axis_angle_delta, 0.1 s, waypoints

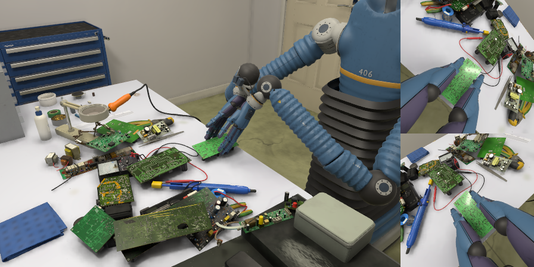R 700 -118 97, 31 70 -65, 47 -71 -53, 32, tips 62 120 84, 27 161 111, 5 173 117, -18 164 111. L 699 -215 113, 32 -86 -40, -47 -51 73, 31, tips 62 -120 84, 27 -161 111, 5 -171 118, -18 -162 114. Camera 1350 684 666, -47 -74 -48, -84 55 -3

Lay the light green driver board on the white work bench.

right position: -0.1 0.3 -0.4; rotation: 0.73 0.58 0.37 0.8; gripper: 3.0; thumb: 0.0 0.0 0.0; index: 0.0 0.0 0.0; middle: 0.0 -0.4 0.5; ring: 0.0 -0.3 0.3
left position: 0.1 -0.3 -0.2; gripper: 3.1; index: 0.0 0.0 0.0; middle: 0.0 0.1 0.1; ring: 0.1 -0.1 -0.4
